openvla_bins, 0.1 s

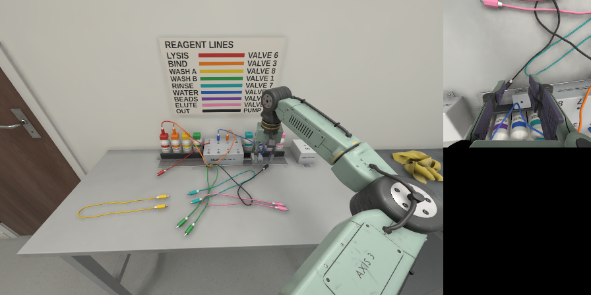R 168 39 666, 0 77 64, -99 -7 9, 45. Base. Head 6 36. Camera 1364, 0 -81 -58

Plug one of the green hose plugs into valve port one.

121 129 123 126 119 121 68 128 128 128 128 128
